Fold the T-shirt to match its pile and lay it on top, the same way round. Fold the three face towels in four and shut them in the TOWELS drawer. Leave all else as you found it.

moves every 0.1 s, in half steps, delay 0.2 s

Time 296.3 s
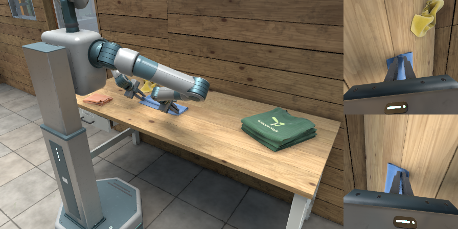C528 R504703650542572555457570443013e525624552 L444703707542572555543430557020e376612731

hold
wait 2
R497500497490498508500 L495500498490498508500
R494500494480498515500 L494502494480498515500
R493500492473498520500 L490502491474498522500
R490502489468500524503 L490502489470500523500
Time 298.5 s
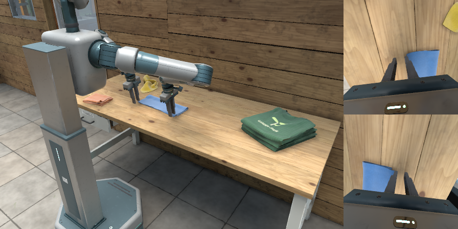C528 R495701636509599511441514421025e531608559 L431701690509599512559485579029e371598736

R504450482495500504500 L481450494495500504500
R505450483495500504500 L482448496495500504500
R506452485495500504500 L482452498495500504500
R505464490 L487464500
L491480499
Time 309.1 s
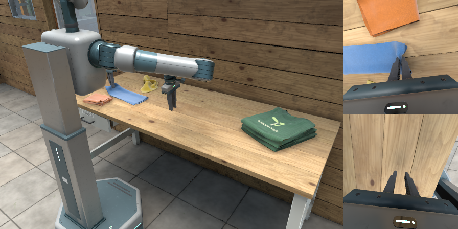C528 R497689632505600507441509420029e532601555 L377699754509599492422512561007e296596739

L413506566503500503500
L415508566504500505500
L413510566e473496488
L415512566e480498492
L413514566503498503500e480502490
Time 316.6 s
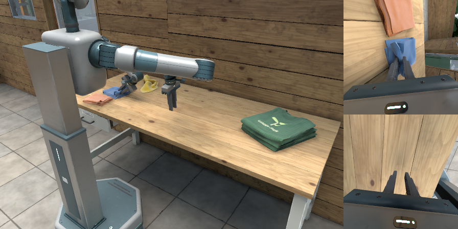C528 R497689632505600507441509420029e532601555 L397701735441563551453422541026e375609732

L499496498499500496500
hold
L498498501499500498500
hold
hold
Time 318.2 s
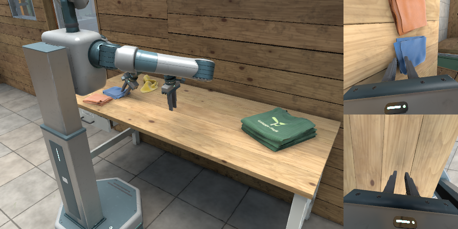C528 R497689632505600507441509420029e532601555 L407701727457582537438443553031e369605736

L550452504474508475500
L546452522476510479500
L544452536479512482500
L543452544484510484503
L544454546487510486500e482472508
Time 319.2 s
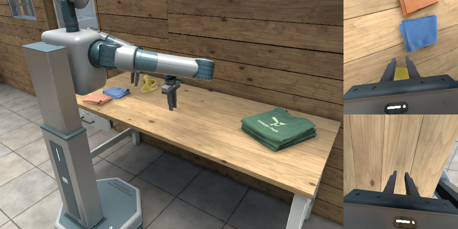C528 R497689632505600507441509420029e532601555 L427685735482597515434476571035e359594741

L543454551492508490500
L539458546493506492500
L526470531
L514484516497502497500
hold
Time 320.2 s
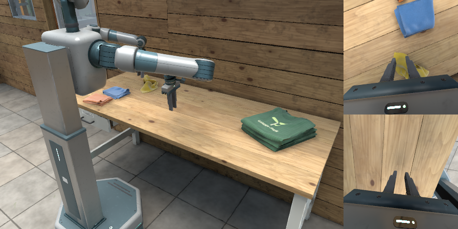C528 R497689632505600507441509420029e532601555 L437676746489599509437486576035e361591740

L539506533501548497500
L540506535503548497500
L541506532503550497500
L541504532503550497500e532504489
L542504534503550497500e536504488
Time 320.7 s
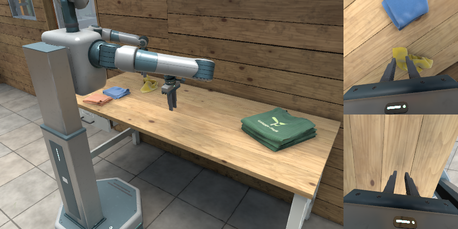C528 R497689632505600507441509420029e532601555 L445677752494599512461487591035e366592739

L542504534503548497500
L542504534503548497500
L541506532503548497500
L541504532503550497500
L541504532503550497500
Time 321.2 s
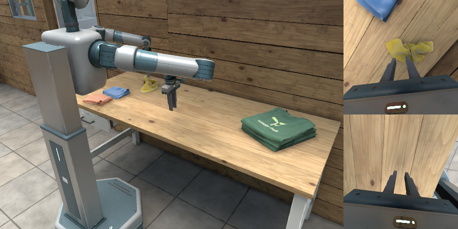C528 R497689632505600507441509420029e532601555 L453678759500599514493486599035e371593736

L541504532503550497500
L543504532503550497500
L541504532503548497500
L543504532503548497500
L538504529503546497500
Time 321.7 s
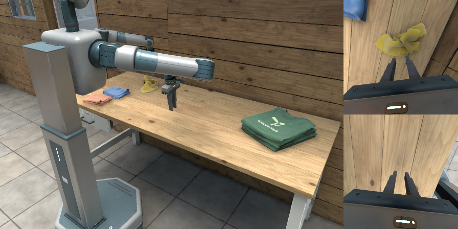C528 R497689632505600507441509420029e532601555 L462679765506599514526485595035e378596733

L528502520503534497500
hold
L504500505501508497500
hold
hold
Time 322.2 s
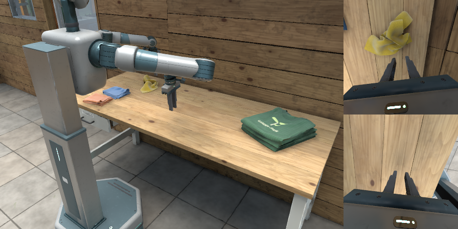C528 R497689632505600507441509420029e532601555 L469680770511598513548483586035e382598731

hold
hold
L494496496 B501500500
L494496494 B502500500
L490498491 B504500500
L490498489 B506500500
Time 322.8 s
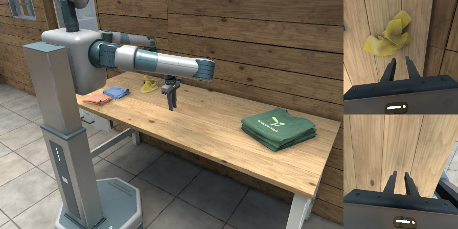C528 R497689632505600507441509420029e532601555 L469680770512598513549483586035e382598731

L486498484e490494508 B508500500
L483498482 B510500500
L479498477 B511500500
L479498476 B512500500
L478498472 B513500500
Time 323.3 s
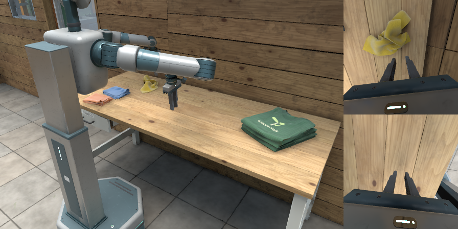C528 R499689635505600507441509420029e535601558 L469680771511598514549482586035e381597737

L475498471 B515500500
L474498467 B515500500
L474498467 B516500500
L471498466 B516500500
L470496464 B517500500
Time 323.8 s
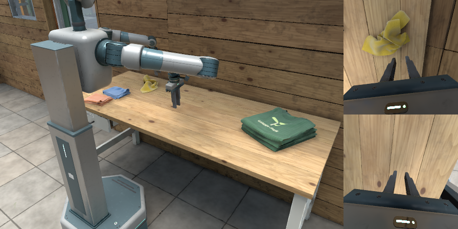C528 R504689641505600507441509420029e539601565 L470681771512598514549482586035e380596746

L469498464e476492510 B516500500
L470498464 B516500500
L471498466 B516500500
L471498466 B516500500
L474498467 B515500500
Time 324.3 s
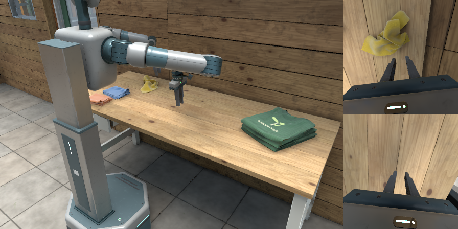C528 R509689648505600507441509420029e545601572 L470680771512598514549482586035e379594756

L475498471 B514500500
L476498472 B513500500
L478498474 B511500500
L479498476 B510500500
L482498479 B508500500
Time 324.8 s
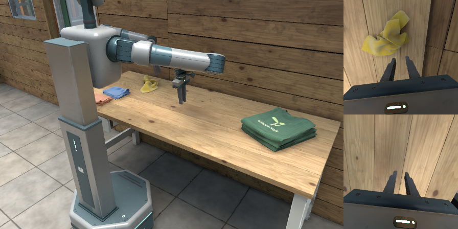C528 R514689655505600507441509420029e549601577 L470680772512598514549482586035e379593763

L486498484 B507500500
L489498487 B505500500
L490498491 B503500500
hold
hold
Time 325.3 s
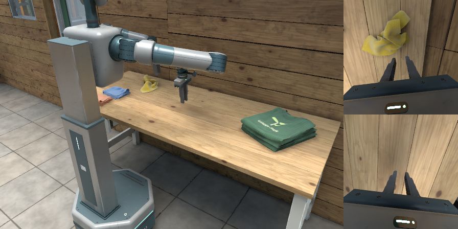C528 R516689658505600507441509420029e551601580 L470680771512598514549482586035e379593766

hold
L497498499
hold
hold
hold
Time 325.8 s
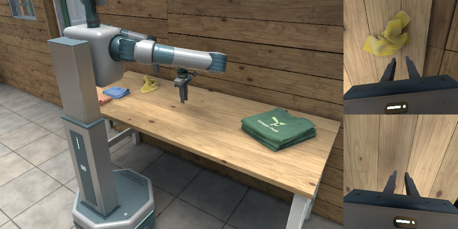C528 R516689658505600507441509420029e551601580 L469680771512598513549483586035e378593766

R477494525500514500500 L498498505501508502500
R456490551499530503503 L496498512499516503500
R438486572499542503500 L496500520499522504500
R433486580499546503500 L495502523499526504497
R430486579499548503500 L497502522499526504500
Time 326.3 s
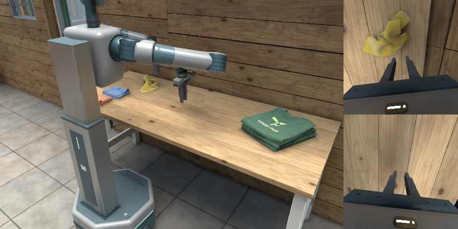C528 R513689662505600506434508426032e551603589 L469680772511599513553483583035e379593766

R432488579499548504500 L496502518499528504500
R433490576499548504500e479520615 L496502518499526504500
R433492576499548504500 L496502518499528504500
R435492575499548503500 L496502518499526504500
R435494575499548503500 L496504518499526504496
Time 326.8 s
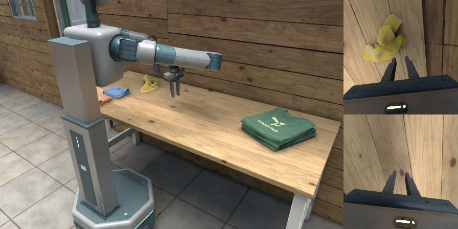C528 R500687678504600504413506451032e548608611 L469681776510599510568486572032e379594766

R436494573499548503500 L496504518500526506500
R438494572501548504500 L497504516500528506500
R439496570499548504500 L497504516499526504500
R439496568499548504503 L497506516499526504497
R439496568499548504500 L495506517499526504500
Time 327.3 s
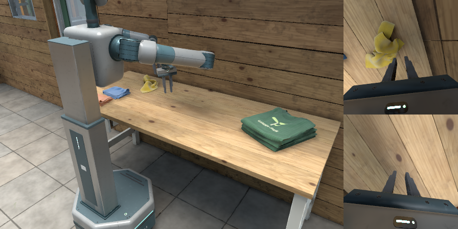C528 R487686693503600501402503482032e541613631 L468682780508599508581489558028e381595765

R440498565501548502500e455516577 L495506517499526504500
R440498565501548504500 L494506515499526504500
R442498565501548502500 L496504514499528504500
R441498567501548502500 L496506514499528504500
R438500570501548502500 L497506516499530504496e521504493
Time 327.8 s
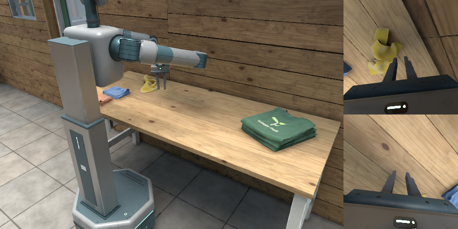C528 R476686706501600500401501516035e532616646 L468684783506600506590492543025e382596765

R434504574501548502500 L495510517499530504500
R434508574502548499500 L495510517499530503500
R436512573502548499500 L494512515499530503500
R436514571502548499500 L494514515499530503500
R438516570502548499500 L494514515499530503500
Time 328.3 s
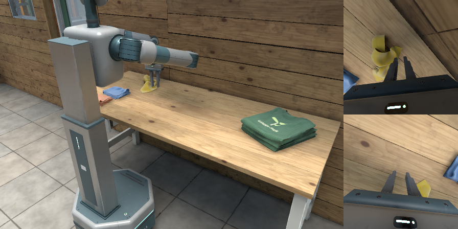C528 R464687721500600499412500547035e520620660 L467686787504600504597495524021e384597764

R439520568502548499500e427516557 L494516515499530503496
R441522567502548499500 L496518512499530503500
R442526565502548499500 L496520512499530504500
R443528562503548501500 L496520512499530504500
R444530560503548501500 L496518512499530503497
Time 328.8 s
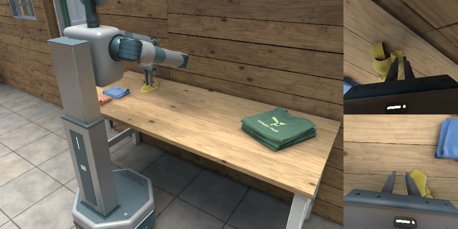C528 R452691735500600499432501573035e505624671 L466690790503600502600497503017e386600763

R448530558502548499500 L495520510499530503500
R451530553502546499500 L495520510499530503500
R464522538502532499500
hold
hold
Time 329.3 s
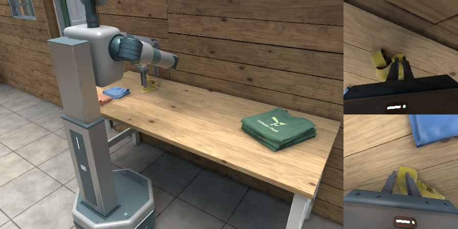C528 R441697747500600499459501591035e490628679 L465694793500600500598500482014e389603761

R497498499 L501498496500502500500
hold
hold
hold
hold
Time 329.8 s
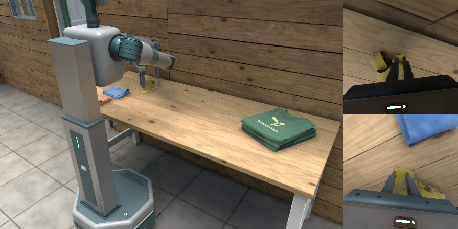C528 R439698749500600500464500593035e488628679 L465695793500600500598500479014e389604761

hold
R502498495500502500500 L501496496
hold
R503498497 L501496496
L501496496
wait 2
R501502497 L499506498
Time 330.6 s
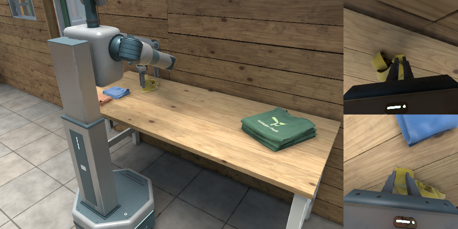C528 R440698749500600500465500594035e488628679 L466695793500600500598500479014e389603761

R501506497 L499514498
R501512497 L499522498
R501512497 L497524499
R501514497 L497526499
R501514497 L497526499503500501503
R501514497 L497526499
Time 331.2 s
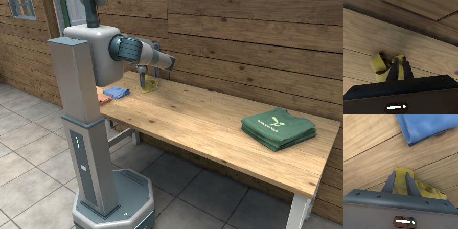C528 R440700749500600500464500593035e488629679 L465698794500600500598500479014e390606760

R501516497503498501500 L497526499503500501505e521514488
R501516497 L495524498
R501520497 L492522494500500500511
R501520497500500500500e494504500 L487520492
R499520498 L482516489
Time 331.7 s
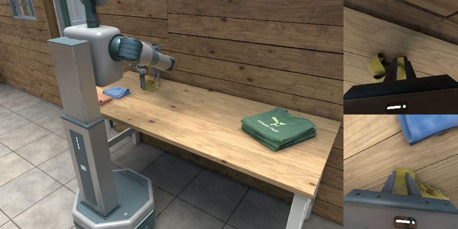C528 R440704749500600500464500593035e488631678 L465704794500600500598500479033e392608759

R499514498 L486510490
hold
hold
hold
hold
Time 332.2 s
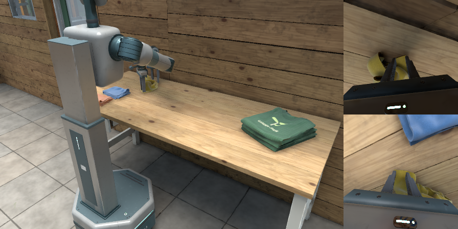C528 R440707749500600500464500593035e487632678 L462707793500600500598500479033e389609760

hold
hold
L497498499500492500497
R501500496 L497498499500484500495
L497500499500476500500
L497500499500474500500
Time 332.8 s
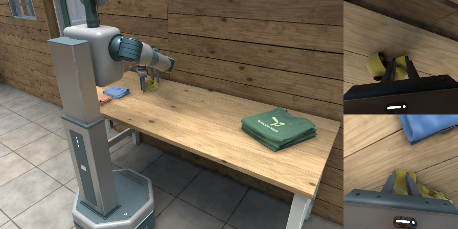C528 R440707749500600500464500593035e487632678 L462707793500600500598500483028e389610760

hold
hold
R499498498 L499498496502496499500
hold
hold
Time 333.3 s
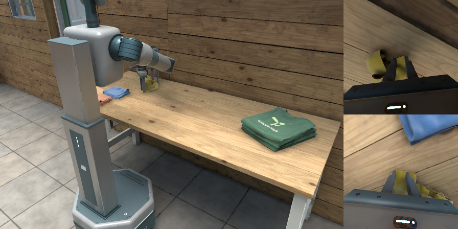C528 R440707749500600500464500593035e487632678 L462707793500600500600500494028e389610760

hold
hold
R501502497 L499500498
R501504497 L499502498
R501506497 L499504496
R499506498 L499506496
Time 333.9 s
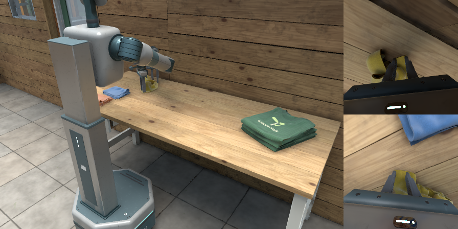C528 R440708749500600500464500593035e487632678 L462708793500600500600500494028e389610760

R499506496
hold
hold
R501502497500500500495 L499504498500500500496
R499504498 L497504497
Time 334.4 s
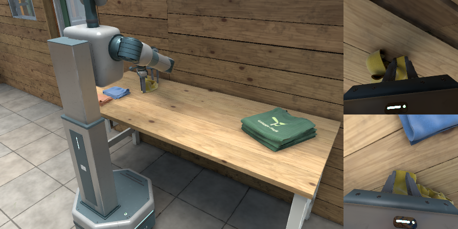C528 R440708749500600501464500593035e487632678 L462708793500600500600500494028e389611759

R500504500500500500495 L497504497500500500496
R499504503 L495504498
R499504503498500501494 L495506498500500500495
R497502503 L493506498
R499504503498502501496 L493504498500500500496
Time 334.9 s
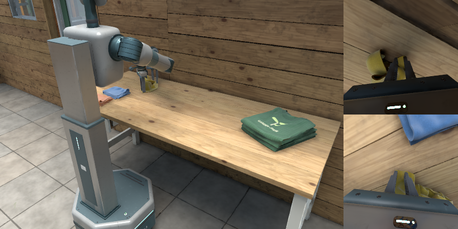C528 R440708749500600501464499593019e486632678 L462708793500600500600500494015e389611760

R498504505
R498504505500500500495 L493506498500500500497
R498502505 L492506496
R497502503500500500497 L492506496500500500497
R498504505 L490504497
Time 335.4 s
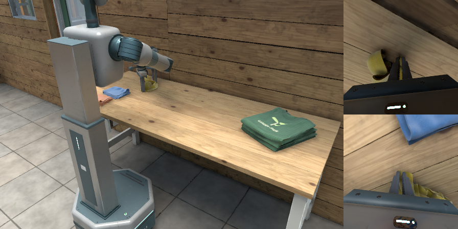C528 R439708750500600500464500593010e485632679 L461708793500600500600500494008e388611760

L492506496
R498504505 L492506496
L492506496
R499502503
hold
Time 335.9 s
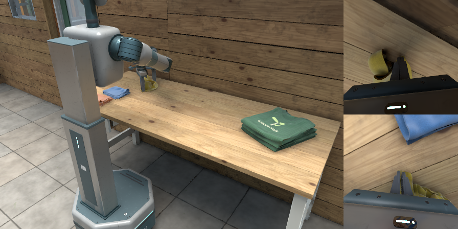C528 R439708751500600500464500593006e483632680 L460708793501600500600499494000e387611760

R500504500
L495506498
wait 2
L499504498
L508504497
L518504498
L525504498
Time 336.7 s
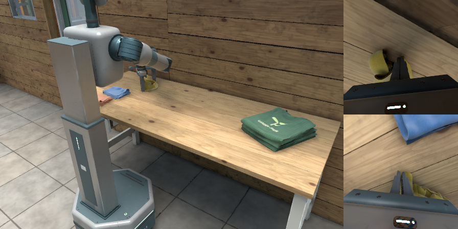C528 R439708752500600500464500593006e483632680 L460708793501600500600499494000e387611760

L528504496
L528504497
L530504496
L530504496
L526504495
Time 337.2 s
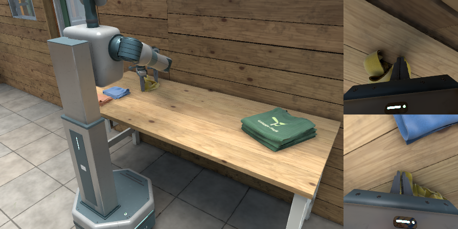C528 R439708752500600500464500593006e483632680 L465708793500600500600500494000e393612757

hold
hold
hold
hold
L502496495
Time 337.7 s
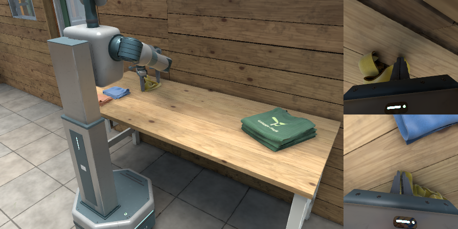C528 R439708752500600500464500593006e483632680 L468708793500600500600500494000e397612755

L502490495
L501484496
L499480498502498499520
L495476498
L492478496500500500531
L487482498
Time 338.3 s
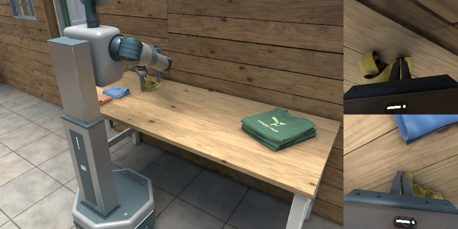C528 R439708752500600500464500593006e483632680 L468706793500600500600500495020e395611757

L485486499
L487490498
hold
hold
hold
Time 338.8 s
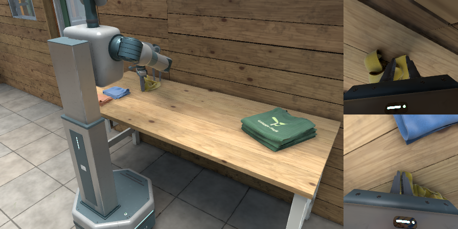C528 R439708752500600500464500593006e483632680 L466703793500600500600500494036e392609759

hold
L502500495502496506490
L504502492501494510481
L505506490500492513500
L504508488501492515500
L501514491501492516500
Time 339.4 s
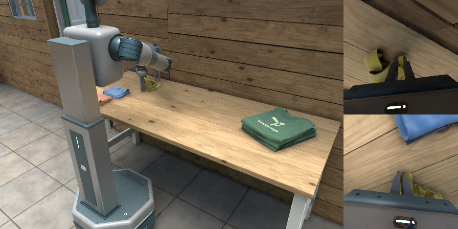C528 R439708752500600500464500593006e483632680 L466704793496600500600504497017e396609757

L500520494501496516500
L499516496500498513500
hold
L499502496501500502497
hold
